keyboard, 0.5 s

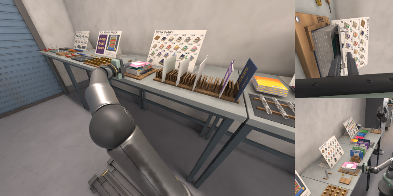R -120 186 663, 57 0 82, 0 -100 0, 12. Base. Head -9 34. Camera 256, 0 56 83, 100 0 0

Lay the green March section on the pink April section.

> d14 r5 s47 k2 l3 z4
